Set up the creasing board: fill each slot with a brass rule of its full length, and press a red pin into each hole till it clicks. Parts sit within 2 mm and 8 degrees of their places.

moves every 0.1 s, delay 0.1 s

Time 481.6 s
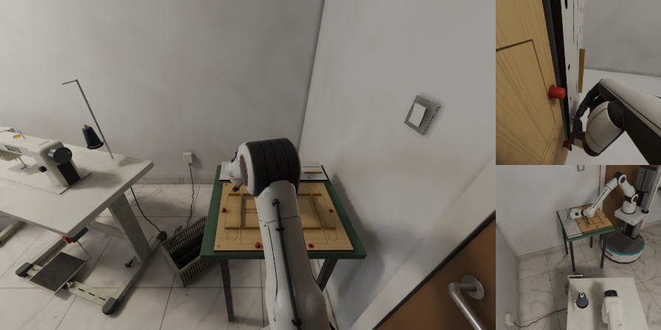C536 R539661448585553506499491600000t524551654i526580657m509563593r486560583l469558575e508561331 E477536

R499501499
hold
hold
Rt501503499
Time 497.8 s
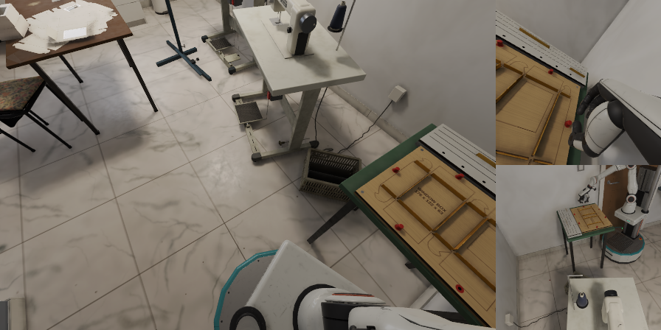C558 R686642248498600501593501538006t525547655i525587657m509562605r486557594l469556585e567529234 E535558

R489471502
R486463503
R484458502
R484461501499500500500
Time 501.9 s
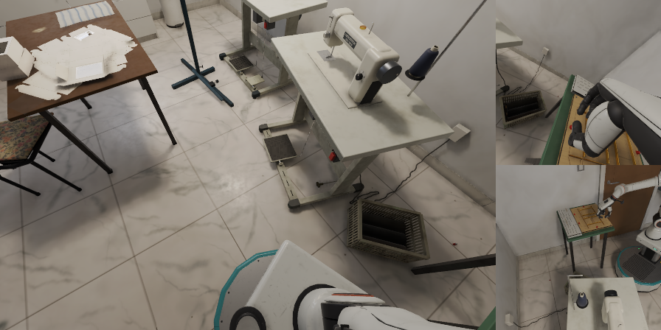C559 R677619247499600500593501538006t525547655i525587657m509562605r486557594l469556585e549529233 E535558

E472496
E441491
E409486
E381482
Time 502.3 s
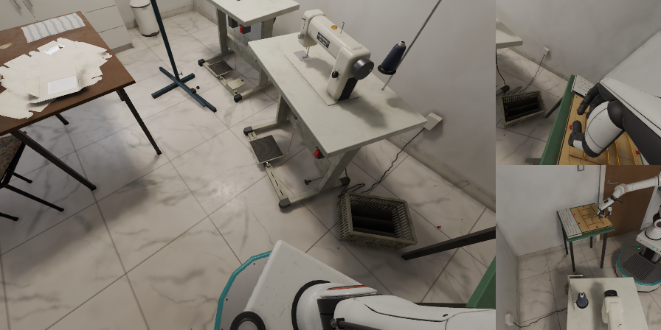C556 R676618273499600500588501547006t525547655i525587657m509562605r486557594l469556585e550528245 E523556

E363479
E356478
E362479
E379482
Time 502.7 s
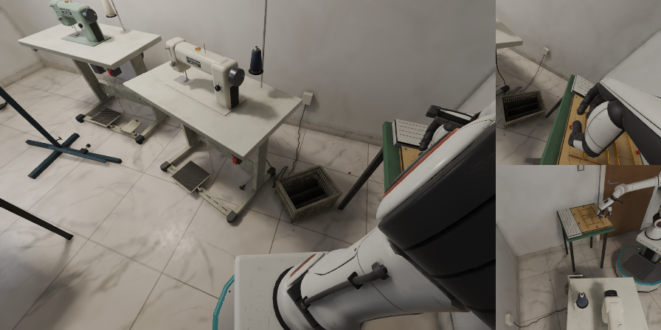C552 R632620356499600499550501587006t525547655i525587657m509562605r486557594l469556585e540530266 E493552

E408486
E444491
hold
hold
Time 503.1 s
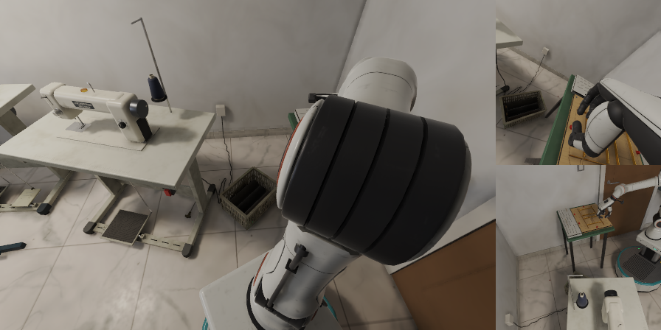C549 R565623396500600499508501600006t525547655i525587657m509562605r486557594l469556585e520532275 E471548

hold
hold
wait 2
R490497501
R479494502
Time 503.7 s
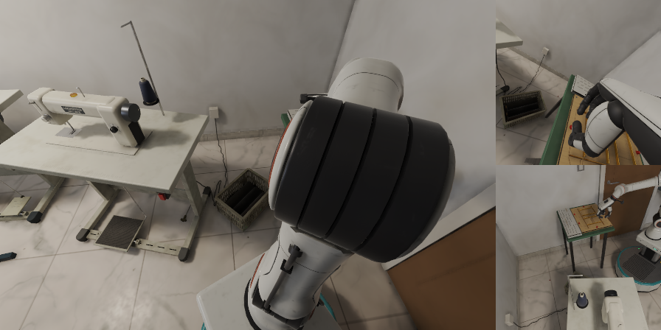C548 R559621398500600499504501600006t525547655i525587657m509562605r486557594l469556585e519531275 E470548

R464491504500501500500
R454490506
R449493507500501500500
R451497508501501500500
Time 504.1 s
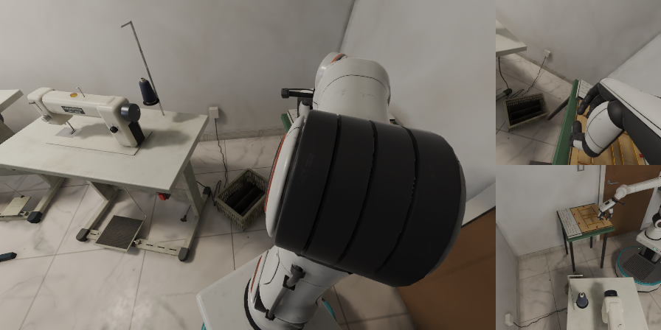C548 R545618400500600499506501600006t525547655i525587657m509562605r486557594l469556585e517531271 E470548

R453502509501501501500
R454505510500501501500
R456509511500502501500
R458513512
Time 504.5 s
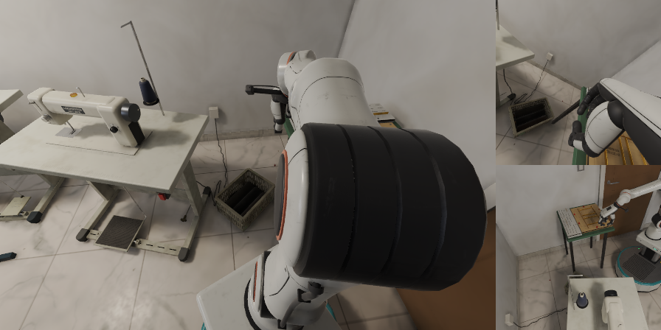C548 R521619405501600499508501600006t525547655i525587657m509562605r486557594l469556585e519531271 E470548

R458518513501501501500
R460522514501501501500
R463526514501501501500
R464530515500501501500
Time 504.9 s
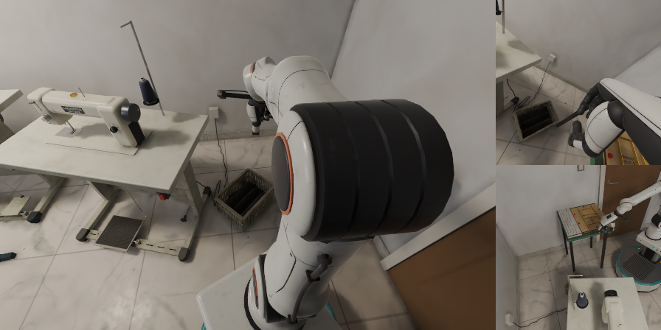C548 R503627411501600499510500599006t525547655i525587657m509562605r486557594l469556585e518531281 E470548

R467533516501501501500
R471535516501502501500
R479529512
R486521508
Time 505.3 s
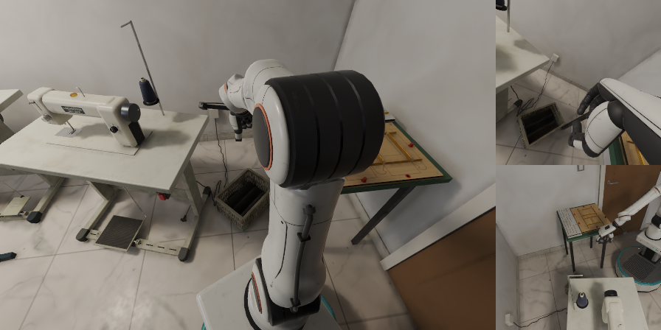C548 R489642417501600499512501599006t525547655i525587657m509562605r486557594l469556585e514533295 E470548

R494510503
hold
hold
hold
